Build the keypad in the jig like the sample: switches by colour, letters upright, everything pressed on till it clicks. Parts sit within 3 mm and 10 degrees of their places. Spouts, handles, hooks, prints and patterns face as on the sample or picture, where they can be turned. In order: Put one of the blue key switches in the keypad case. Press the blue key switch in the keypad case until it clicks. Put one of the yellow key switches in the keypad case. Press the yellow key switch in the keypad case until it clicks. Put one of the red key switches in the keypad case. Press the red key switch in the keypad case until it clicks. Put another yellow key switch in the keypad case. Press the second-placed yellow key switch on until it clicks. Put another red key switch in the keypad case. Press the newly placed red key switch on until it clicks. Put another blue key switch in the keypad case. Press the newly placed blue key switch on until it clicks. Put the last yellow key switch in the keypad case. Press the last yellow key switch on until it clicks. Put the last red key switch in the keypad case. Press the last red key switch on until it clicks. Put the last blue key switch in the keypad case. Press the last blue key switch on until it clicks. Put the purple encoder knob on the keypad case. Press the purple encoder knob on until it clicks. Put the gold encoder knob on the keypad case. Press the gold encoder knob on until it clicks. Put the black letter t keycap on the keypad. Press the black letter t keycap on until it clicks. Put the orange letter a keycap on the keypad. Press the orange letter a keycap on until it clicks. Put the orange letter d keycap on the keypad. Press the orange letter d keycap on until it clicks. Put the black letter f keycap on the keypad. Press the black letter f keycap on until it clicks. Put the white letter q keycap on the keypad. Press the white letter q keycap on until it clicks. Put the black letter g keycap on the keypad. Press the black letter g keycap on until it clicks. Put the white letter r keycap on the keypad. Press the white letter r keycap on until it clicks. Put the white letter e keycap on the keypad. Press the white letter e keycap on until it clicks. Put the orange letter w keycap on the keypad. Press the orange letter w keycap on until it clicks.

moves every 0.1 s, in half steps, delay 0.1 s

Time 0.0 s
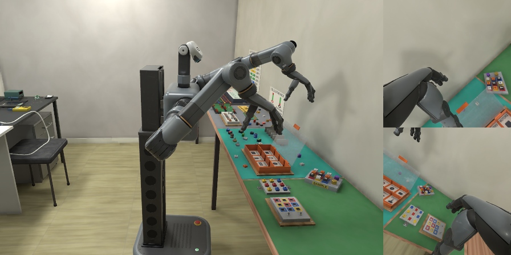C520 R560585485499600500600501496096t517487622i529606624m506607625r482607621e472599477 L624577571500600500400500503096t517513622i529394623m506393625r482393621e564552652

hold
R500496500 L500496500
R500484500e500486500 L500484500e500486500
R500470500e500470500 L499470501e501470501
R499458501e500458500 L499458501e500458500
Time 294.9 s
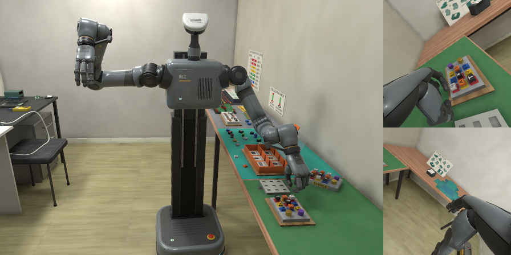C520 R398554527500600501514501401096t517487622i529606623m506607625r482607621e373568612 L598648488500600502470498595009t517472607i526435609m506456575r487459567e592620599

L488472514498508486500
L484468518498512483500
L485472516499510484500
L490482509499506490500
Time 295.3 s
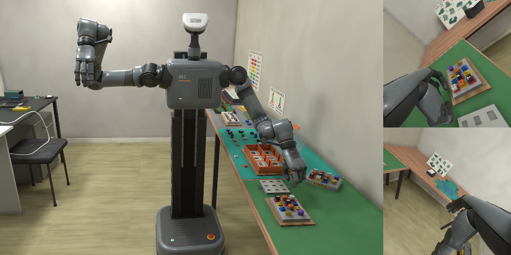C520 R398553528500600501514501401096t517487622i529606623m506607625r482607621e373568612 L595641491510599499477503597014t517475607i526433609m506456575r487459567e594620602

L496492504500502494500
hold
hold
hold
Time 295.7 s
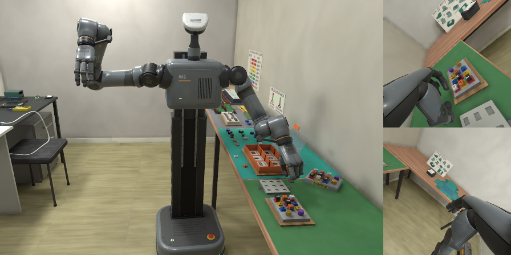C520 R398554528500600501514501401096t517487622i529606623m506607625r482607621e373568612 L594640492514599499478504598014t517475607i526433609m506456575r487459567e594620602

B497500501
B491500502
B485500504
B479500506
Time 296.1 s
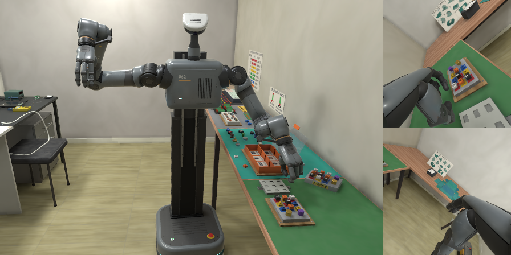C520 R398554529500600501514501401096t517487622i529606623m506607625r482607621e373568614 L595640494514599500478503597014t517475607i526433609m506456575r487459567e594620604

B472500508
B466500509
B461500511
B457499512
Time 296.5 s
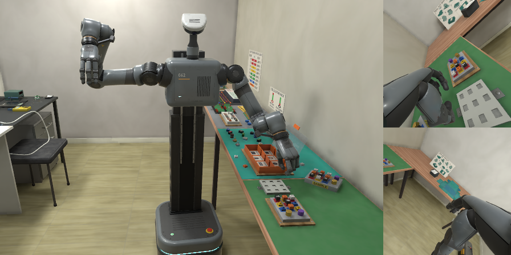C520 R399554540500600501517501401096t517487622i529606623m506607625r482607621e372568622 L596640510514599500475504597014t517475607i526433609m506456575r487459567e593620617

B451499514
B447499514
B443499514
B439499516
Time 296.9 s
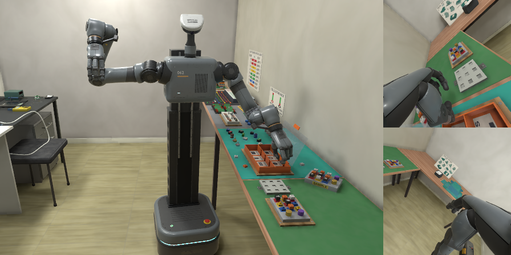C520 R399554557500600501521501402096t517487622i529606623m506607625r482607621e369568638 L598640536514599500471504596014t517475607i526433609m506456575r487459567e590620642

B435499517
B433499518
B431499519
R500500500 L501500501 B429499520
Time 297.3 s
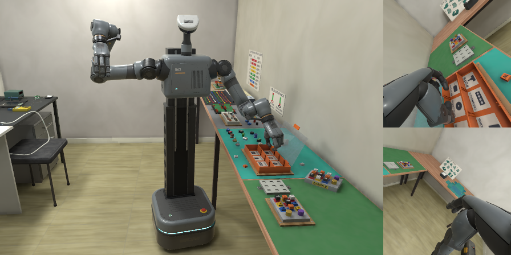C520 R398554580500600501526501404096t517487622i529606623m506607625r482607621e364568659 L598640570514599501466504594014t517475607i526433609m506456575r487459567e585620674

B428499520
B428498521
R500500500 B427498521
B428498519
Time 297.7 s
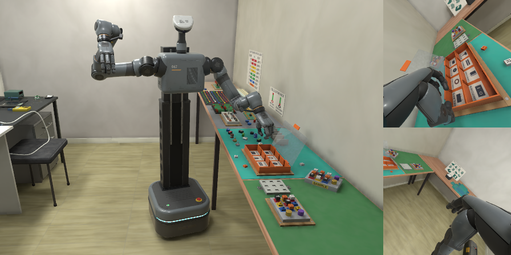C520 R397553605500600501533501405096t517487622i529606623m506607625r482607621e357568681 L597639608514599502460504592014t517475607i526433609m506456575r487459567e577620711

L499500499 B429499517
B431499518
R499500499 B432499518
B435499519
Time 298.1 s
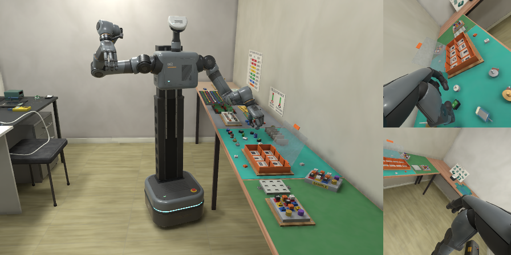C520 R393554630500600501538501407096t517487622i529606623m506607625r482607621e349568704 L592640644514599503455504589014t517475607i526433609m506456575r487459567e566620746

L500500500 B440499517
B443499516
B446499514
B451499513
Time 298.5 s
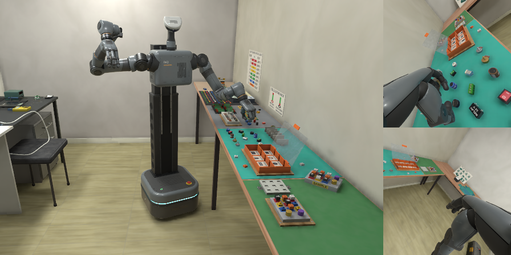C520 R388553653500600501543501410096t517487622i529606623m506607625r482607621e339568726 L586640678514599503450504586014t517475607i526433609m506456575r487459567e553620783

B456499512
B461499510
B466499508
B472500506
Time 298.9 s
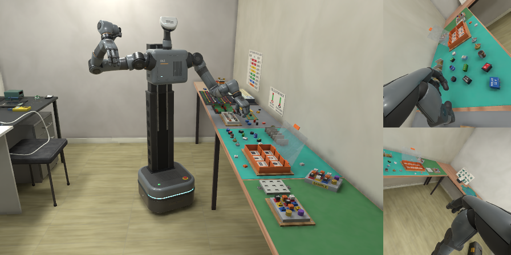C520 R385553667500600500546500411096t517487622i529606623m506607625r482607621e334568738 L582639699514599504447504585014t517475607i526433609m506456575r487459567e545620802

B478500505
B485500504
B491500504
hold
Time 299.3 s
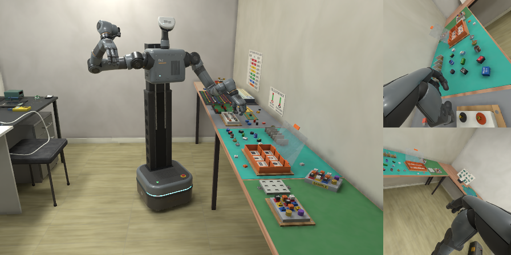C520 R382553673500600500547500412096t517487622i529606623m506607625r482607621e331568743 L579639706514599504446504584014t517475607i526433609m506456575r487459567e542620809

hold
hold
hold
hold
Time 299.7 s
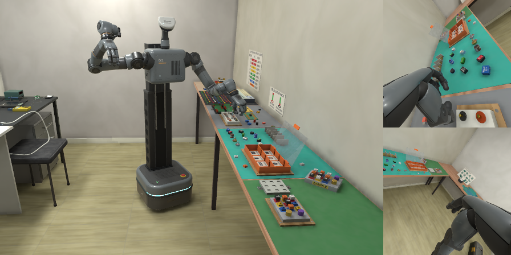C520 R383554672500600501547501412096t517487622i529606623m506607625r482607621e331568744 L580640707513599504446504584014t517475607i526433609m506456575r487459567e542620810

hold
hold
hold
L503496506
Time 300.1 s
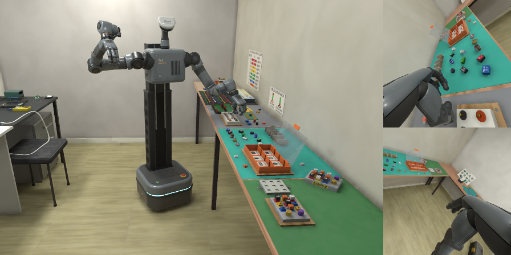C520 R383553672500600501547501412096t517487622i529606623m506607625r482607621e331568743 L580640707513599504446504584014t517475607i526433609m506456575r487459567e542620810

L509490516501502499500
L522488536500506497500
L536488557502508496500
L545494576503510494500
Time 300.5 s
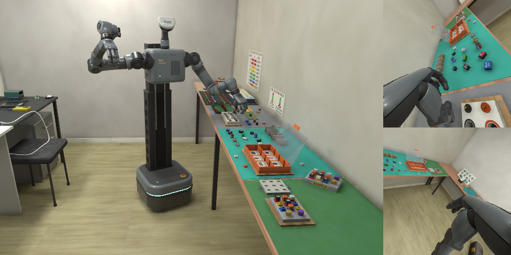C520 R383554672500600501547501412096t517487622i529606623m506607625r482607621e331568743 L583638712515599504448504585014t517475607i526433609m506456575r487459567e543619813

L551502586502512493500
L556508590502512493500
L555510593502512493500
L554512592502514493500
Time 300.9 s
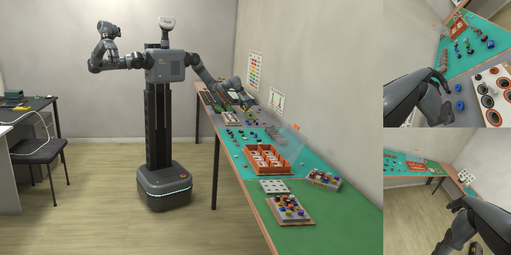C520 R383553672500600501547501412096t517487622i529606623m506607625r482607621e331568743 L595638731520598504456505590014t517475607i526433609m506456575r487459567e543616830

L556514590505514493500
L556516590503512492500
L554516592502512493500
L555516593502512493500
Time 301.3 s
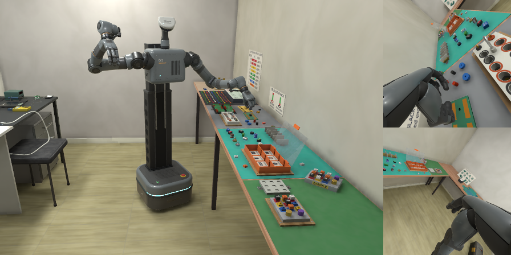C520 R383553672500600501547501412096t517487622i529606623m506607625r482607621e331568743 L607642751526596503466506594014t517475607i526433609m506456575r487459567e542611846

L557514592502512493500
L554516592502512493500
L554516592502512493500
L556516590502514493500
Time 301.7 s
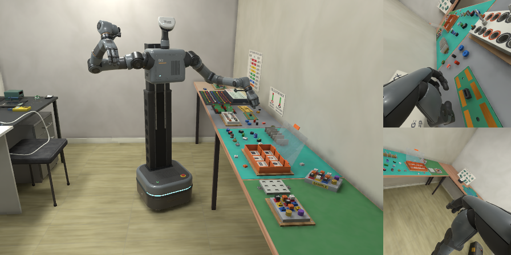C520 R383553672500600501547501412096t517487622i529606623m506607625r482607621e331568743 L621646774532595501476507597014t517475607i526433609m506456575r487459567e539602860

L556516590500514492500
L554516592500512492500
L551516589500512494500
L550514581500512494500
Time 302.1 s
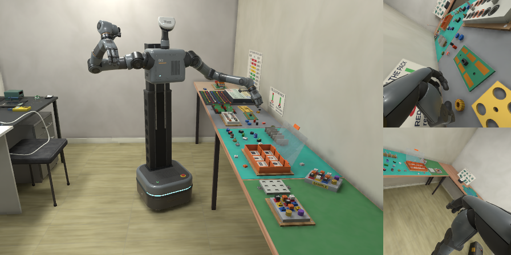C520 R383553672500600501547501412096t517487622i529606623m506607625r482607621e331568743 L632649791537593498485508599014t517475607i526433609m506456575r487459567e539597864

L544516571500510494500
L532518552502508496500
L520520536
L509516519501502499500
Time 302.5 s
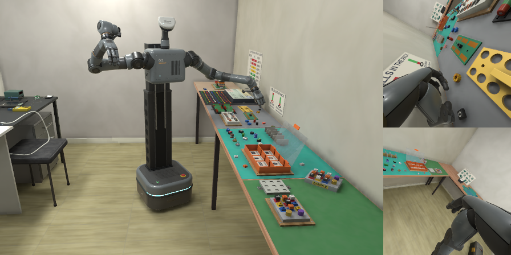C520 R383553672500600501547501412096t517487622i529606623m506607625r482607621e331568743 L641652805540592495492509599014t517475607i526433609m506456575r487459567e541596864

L503512506
L501508501
hold
hold
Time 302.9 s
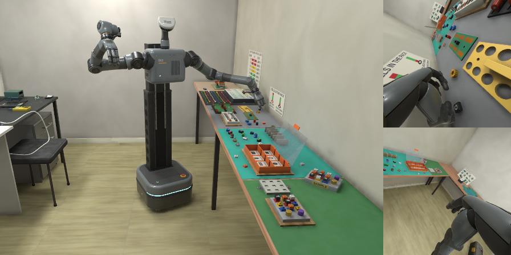C520 R383553672500600501547501412096t517487622i529606623m506607625r482607621e331568743 L642655806540591495493508599014t517475607i526433609m506456575r487459567e541597862

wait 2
L500502506
L499504514
L499510523499498499500
L500514524
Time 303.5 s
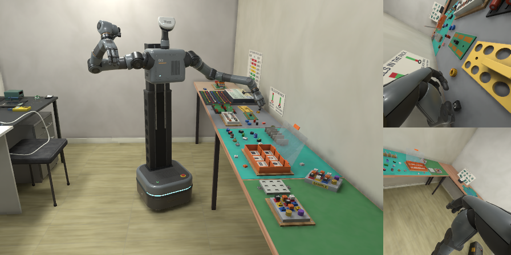C520 R383553672500600501547501412096t517487622i529606623m506607625r482607621e331568743 L642656808540591495493508599014t517475607i526433609m506456575r487459567e540597863

L499520517
L500522508
L500520503
L500516500
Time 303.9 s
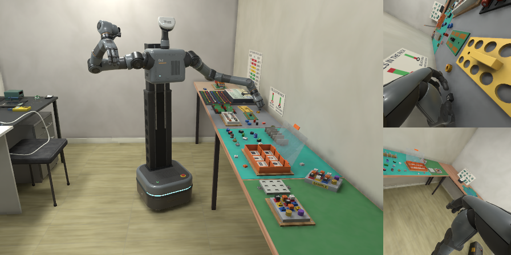C520 R383553672500600501547501412096t517487622i529606623m506607625r482607621e331568743 L642659811541591495492509599014t517475607i526433609m506456575r487459567e540598862

hold
hold
hold
Li500499501
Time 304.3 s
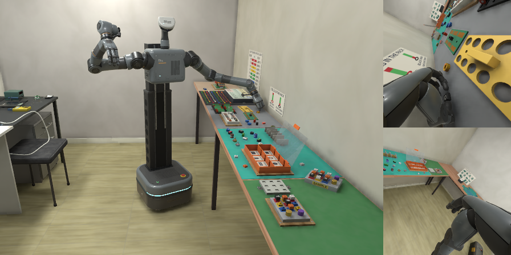C520 R383553672500600501547501412096t517487622i529606623m506607625r482607621e331568743 L642661811541591495492509599013t517475607i526433608m506456575r487459567e540599862

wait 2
L501498501501500501500t501495500i500504501
L501494501503498503500
L503494500t500496500i499505500
Lt500498500i500506499
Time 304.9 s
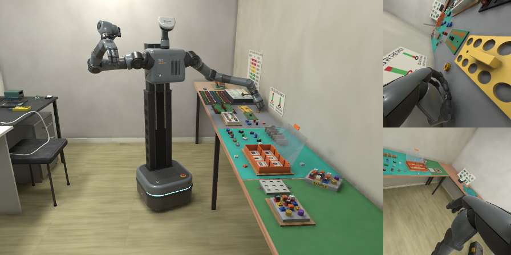C520 R383553672500600501547501412096t517487622i529606623m506607625r482607621e331568743 L642660812540592496491508599007t517470607i525437609m506456575r487459567e540598862

L499498499i500505500
Lt500499500i500505500
Lt500498500i500505500
Lt500499500i500501500
